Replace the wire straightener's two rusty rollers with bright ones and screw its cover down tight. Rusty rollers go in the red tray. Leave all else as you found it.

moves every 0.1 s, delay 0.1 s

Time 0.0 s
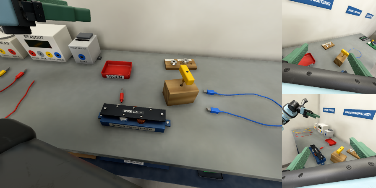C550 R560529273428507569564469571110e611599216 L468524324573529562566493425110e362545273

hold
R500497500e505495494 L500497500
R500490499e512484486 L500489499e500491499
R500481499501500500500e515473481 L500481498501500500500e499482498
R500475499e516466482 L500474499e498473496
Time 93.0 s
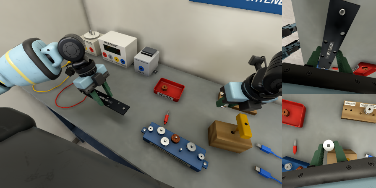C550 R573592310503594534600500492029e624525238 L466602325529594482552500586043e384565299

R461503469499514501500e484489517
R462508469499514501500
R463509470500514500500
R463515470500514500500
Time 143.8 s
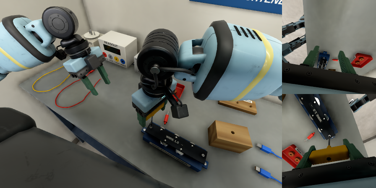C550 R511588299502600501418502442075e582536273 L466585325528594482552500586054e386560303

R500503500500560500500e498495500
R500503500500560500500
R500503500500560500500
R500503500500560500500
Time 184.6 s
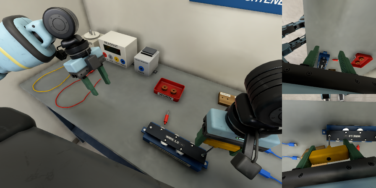C550 R550589275501600499405501530075e621540246 L466585325528594482552500586054e386560303

R500503500500560500500e502496498
R500503500500561500500
R500503500500561500500
R500503500500561500500
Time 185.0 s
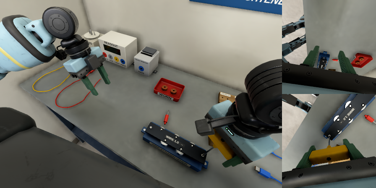C550 R550589275500600498463502593075e621539246 L466585325528594482552500586054e386560303

R500503500500560500500e501496498
R500503500500561500500
R500503500500560499500
R500503500500559499500e500494499
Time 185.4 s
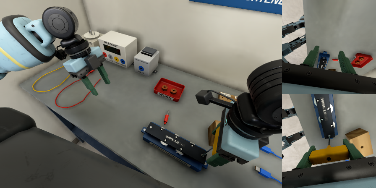C550 R550589275499600499559502581075e621537245 L466585325528594482552500586054e386559303

R500503500500558500500
R500503500500558500500
R500503500500558500500
R500503500500558500500e499496500
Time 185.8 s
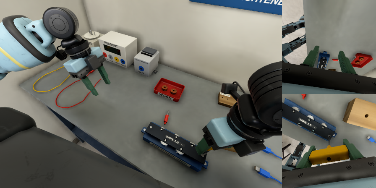C550 R550589275498600500598502518075e622535245 L466585325528594482552500586054e386560303

R500503500499558500500
R500503500499557500500
R500503500499557500500e499494500
R500503500500558500500
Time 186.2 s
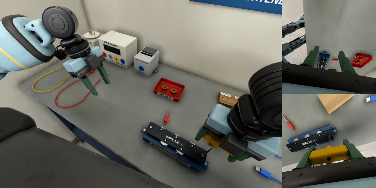C550 R550589275499600501572502430075e621533244 L466585325528594482552500586054e386559303

R500503500500558500500
R500500500499545500500
R500495500499522500500
R500493500500493500500
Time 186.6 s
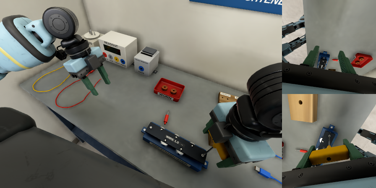C550 R550589275500600502507502400075e621531245 L466585325528594482552500586054e386560303

R500495500500464500500e501500499
R500499499500447500500e501502499
R500500500500443500500
R500500500500443500500
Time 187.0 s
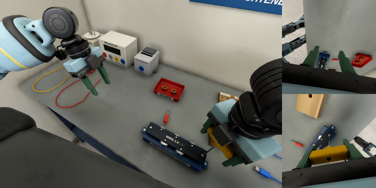C550 R550587275499600501542501409075e621531244 L466585325528594482552500586054e386560303

R500500500500444500500
R500500500500444500500e500505501
R500500500500443500500
R500500499500443500500
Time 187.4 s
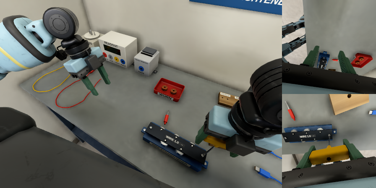C550 R550587275499600500596501471075e621534245 L466585325528594482552500586054e386560303

R500500499500442500500e500504501
R500500500500441500500
R500499500500441500500
R501500500500441501500e500505500
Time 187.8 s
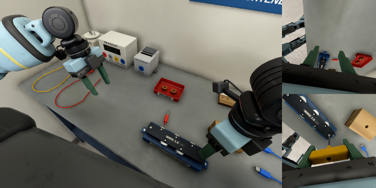C550 R550587274499600499584501555075e621536245 L466585325528594482552500586054e386559303

R501500500500440501500
R501500500500440500500
R500500500500440500500e497504503
R500500501500441500500
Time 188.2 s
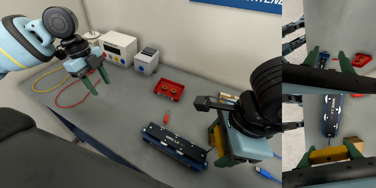C550 R550587274500600499510501600075e621539245 L466585325528594482552500586054e386559303

R500500500500441500500
R500500500500441500500e500503501
R500500500500440500500
R500500501500441500500
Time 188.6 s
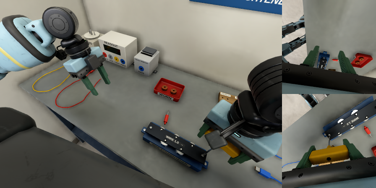C550 R550587275501600499429501570075e621541246 L466585325528594482552500586054e386559303

R500500501500441500500e499503501
R500500500500441500500
R499499500500441500500
R499500500500440500500e501504500
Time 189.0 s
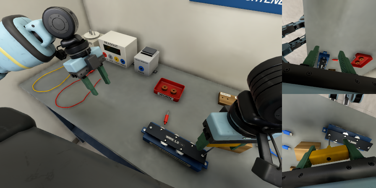C550 R550587275501600500400501501075e620542247 L466585325528594482552500586054e386559303

R500500500500440500500
R500501500500448500500
R500502500500471500500
R500503500500490500500
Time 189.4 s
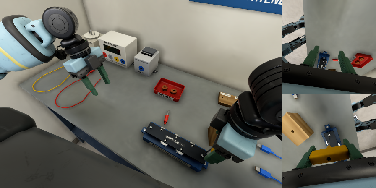C550 R550587275501600501443501418075e620545247 L466585325528594482552500586054e386559303

R500505500
R500506500
hold
R500502500
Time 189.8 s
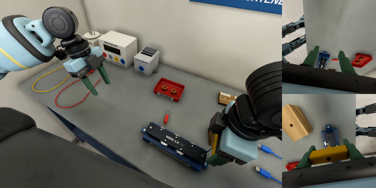C550 R550589275501600501450501413075e620546247 L466585325528594482552500586054e386559303

hold
hold
R500503500500523500500e500497500
R500503500500546500500
R500503500500555500500
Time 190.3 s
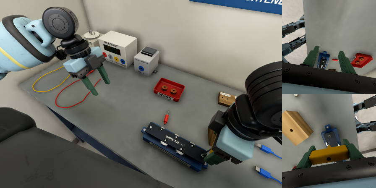C550 R550589275501600501439501421075e620545247 L466585325528594482552500586054e386559303

R500503500500556500500
R500503500500556500500e500497500
R500503500500556501500
R500503500500556501500
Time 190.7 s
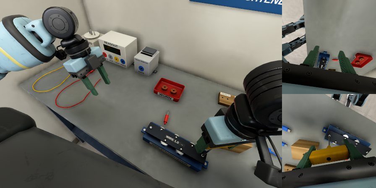C550 R550589275502600500400502500075e620544247 L466585325528594482552500586054e386560303

R500503500500556500500
R500503500500556500500e501497499
R500503500500556500500
R500503500500556500500
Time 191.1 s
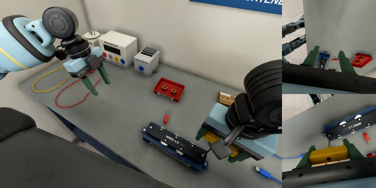C550 R550589275501600499433502574075e621543247 L466585325528594482552500586054e386559303

R500503500500556500500
R500503500500557500500e501496498
R500503500500557500500
R500503500500556500500
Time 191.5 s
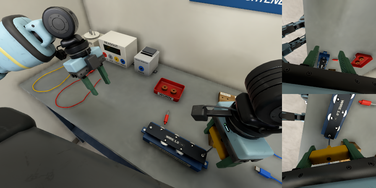C550 R550589275500600498509502600075e621542246 L466585325528594482552500586054e386560303

R500503500500556500500
R500503500500557499500e501496499
R499503500500554499500
R500503500500542500500
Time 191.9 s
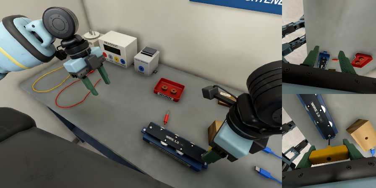C550 R550589275499600499579502562075e621540245 L466585325528594482552500586054e386560303

R500503500500528500500
R500503500500522500500
R500503500500520500500
R500503500500520500500
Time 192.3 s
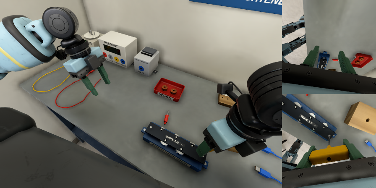C550 R550589275499600500597501525075e621540245 L466585325528594482552500586054e386560303

R500503500500522500500
R500503500500534500500e499496500
R500503500500548500500
R500503500500555500500
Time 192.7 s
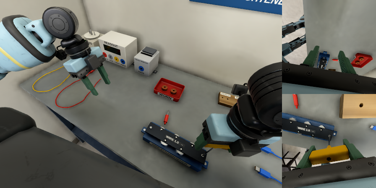C550 R550589275499600501598501482075e622539245 L466585325528594482552500586054e386559303

R500503501499556500500
R500503501499556500500e499496501
R500503500500555500500
R500500500500491500500
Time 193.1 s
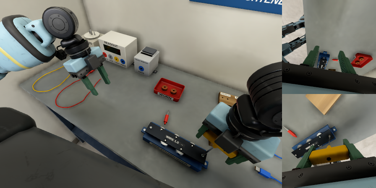C550 R550589275499600501556501417075e621537245 L466585325528594482552500586054e386559303

hold
hold
hold
hold
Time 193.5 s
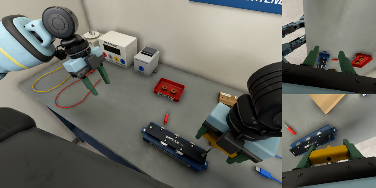C550 R550589275499600501569501428075e621538245 L466585325528594482552500586054e386559303

R500500500500498500500
R500500500500487500500
R500499500501476500500
R500499500501470500500
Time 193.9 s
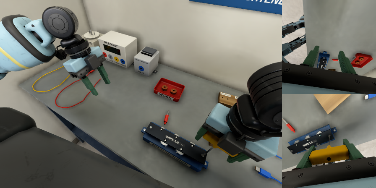C550 R550589275499600501578501437075e621538245 L466585325528594482552500586054e386559303

R500498500501471500500
R500497500500482500500
R500495500
R500495500
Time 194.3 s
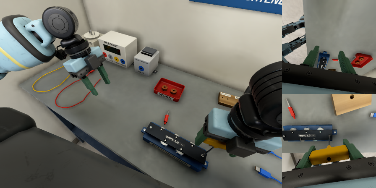C550 R550588275499600501594502467075e622539245 L466585325528594482552500586054e386559303

R500496500
R500497500
hold
hold
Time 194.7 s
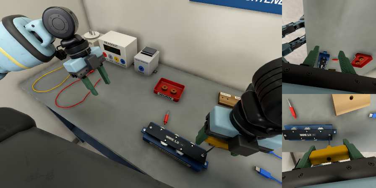C550 R550586275499600501594502466075e621538245 L466585325528594482552500586054e386559303

hold
R503493502500494500500
R509485505500486500500
R518480510500473500500e506492490
R525481514500462500500e508493487
